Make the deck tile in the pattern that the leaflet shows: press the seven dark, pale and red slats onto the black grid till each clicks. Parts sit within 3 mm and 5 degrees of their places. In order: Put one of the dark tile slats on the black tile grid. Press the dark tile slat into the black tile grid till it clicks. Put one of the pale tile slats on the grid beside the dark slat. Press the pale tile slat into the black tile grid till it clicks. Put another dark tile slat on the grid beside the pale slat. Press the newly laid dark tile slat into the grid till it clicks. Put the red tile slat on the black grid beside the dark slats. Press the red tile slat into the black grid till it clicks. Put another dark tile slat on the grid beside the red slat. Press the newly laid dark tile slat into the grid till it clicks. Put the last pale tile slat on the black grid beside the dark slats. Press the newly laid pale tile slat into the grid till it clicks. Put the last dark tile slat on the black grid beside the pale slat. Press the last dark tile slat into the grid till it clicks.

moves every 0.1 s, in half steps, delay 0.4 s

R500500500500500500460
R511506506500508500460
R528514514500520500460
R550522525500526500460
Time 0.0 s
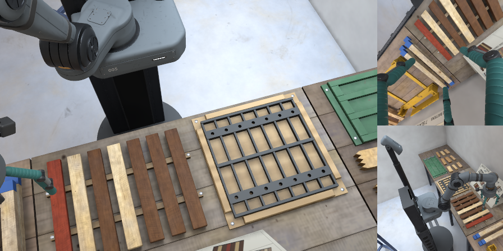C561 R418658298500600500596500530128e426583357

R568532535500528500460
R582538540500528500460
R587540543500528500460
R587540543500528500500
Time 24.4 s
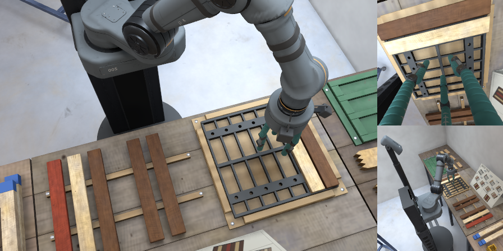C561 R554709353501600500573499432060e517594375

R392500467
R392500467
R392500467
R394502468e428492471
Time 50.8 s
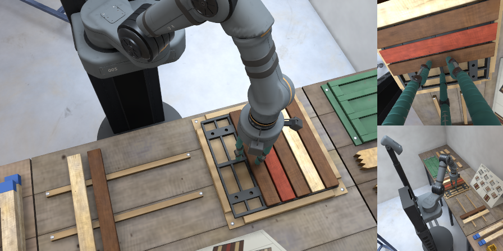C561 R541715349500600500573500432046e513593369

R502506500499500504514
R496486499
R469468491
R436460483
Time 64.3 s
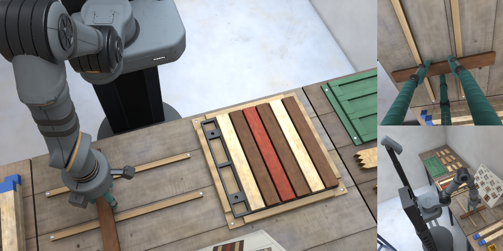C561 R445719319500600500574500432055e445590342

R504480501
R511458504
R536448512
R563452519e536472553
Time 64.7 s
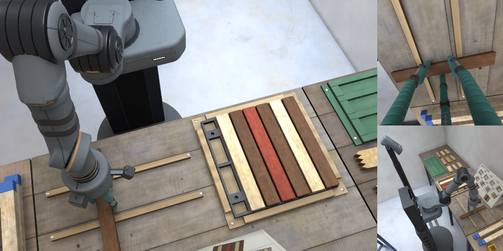C561 R444719319500600500574500432054e445590342

R584470526
R596490530
R602500532
R602500530
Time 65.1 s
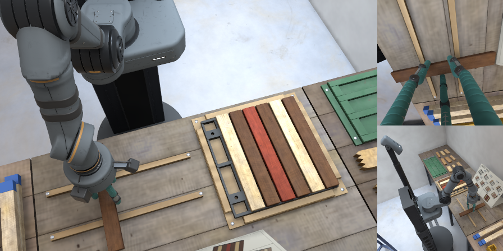C561 R450710321500600500573500432054e447585349

R602498532
R601498533
R602500532
R600500531
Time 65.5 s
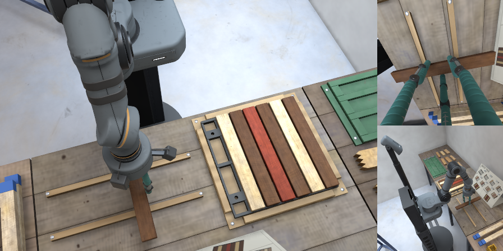C561 R471708327499600500573500432054e460583356

R600500531
R602500532
R600500529
R596500530500500498500
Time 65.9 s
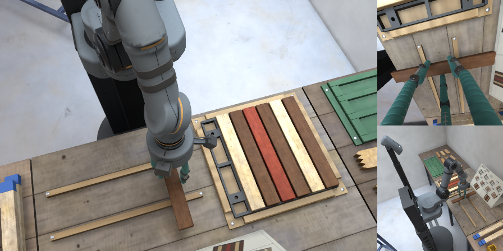C561 R493708334499600500573501432054e476583360

R581506525
R563514519
R538520512
R517520506
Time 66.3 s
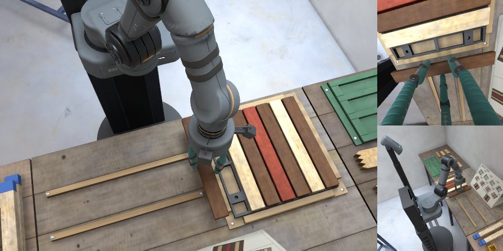C561 R514708341499600500573501432054e490585365

R504512501
hold
R498500500
hold
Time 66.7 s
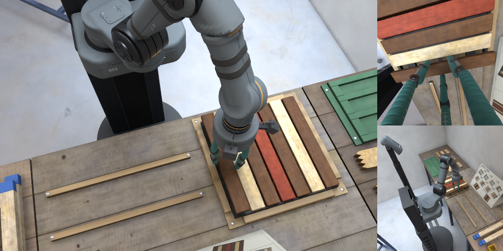C561 R526711345499600500573501432054e501588366

hold
R500504500500502500500
R500508498
R500512498
R500514500500500500510
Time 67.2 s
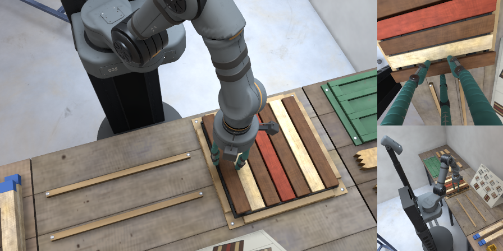C561 R526712345500600500573500432054e502589366

R500510500500500500507
R500504500
hold
hold
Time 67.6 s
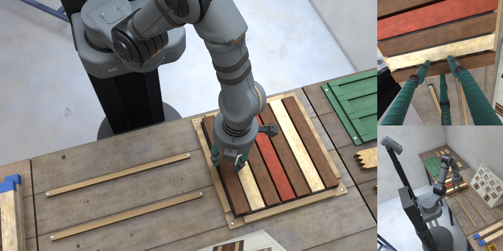C561 R526714344500600500573500431054e503590365

hold
R498492500
R492486498500500500485
R477490495
R465500491
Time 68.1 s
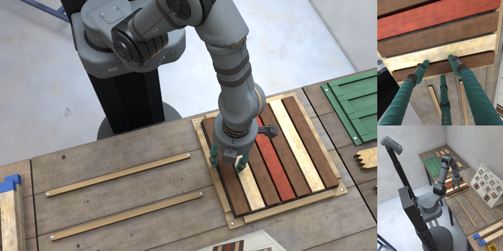C561 R526715344500600500573500431061e504591364

R475508493
R490514498
R500522500
R500526500
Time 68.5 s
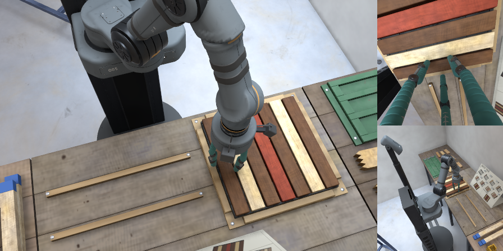C561 R524713344500600500573500431054e501589365

R500526500
hold
hold
R502506500499500504540
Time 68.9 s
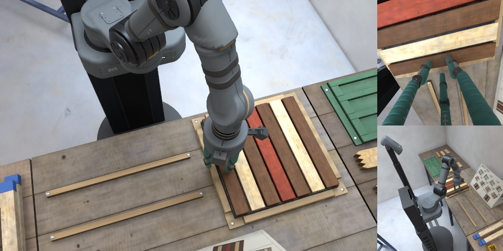C561 R521715343500600500573500431046e500590362

R502482500499500506540
R506450501499500504540
R509422504500500502540
R525412509500500500540
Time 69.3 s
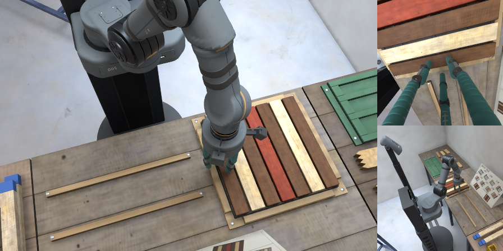C561 R521715343502600501573499431046e500590362

R544416513500500500540
R565430520500500502540
R579442525500500502539
R581456525
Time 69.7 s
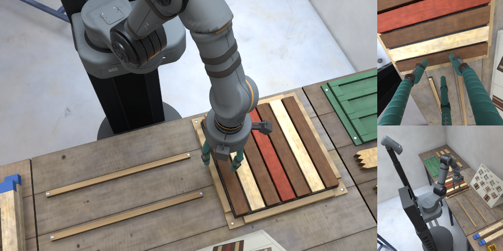C561 R522706343500600500573500431072e495585368

R571468523
R556476518
R540482513
R521490506
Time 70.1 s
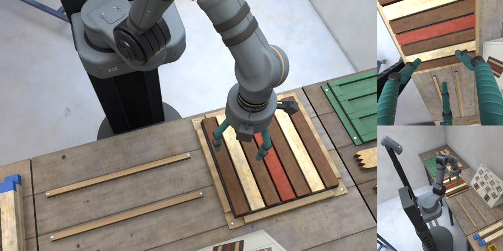C561 R534690347500600500572500431107e496582377

hold
hold
hold
hold
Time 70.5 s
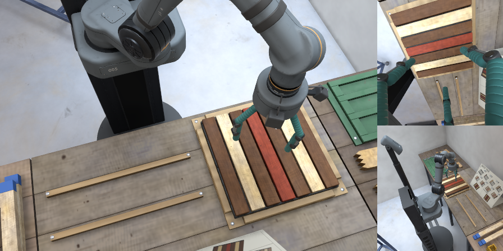C561 R546684351499600500573500431128e502584379

hold
hold
hold
hold
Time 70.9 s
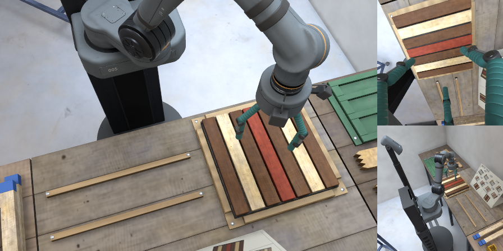C561 R547684351500600500573500431128e503584379

hold
hold
hold
hold
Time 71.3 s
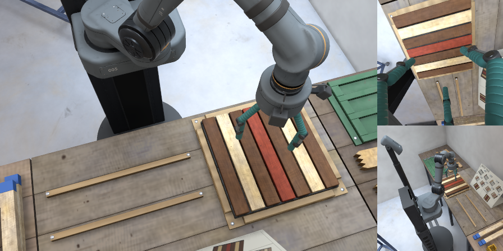C561 R547684351500600500573500431128e503584379

hold
hold
hold
hold
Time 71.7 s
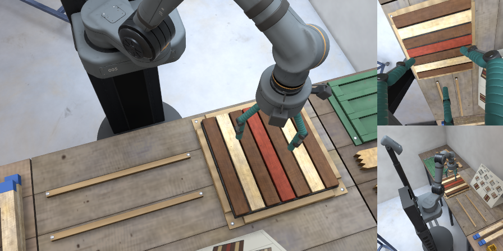C561 R547684351500600500573500431128e503584379

done
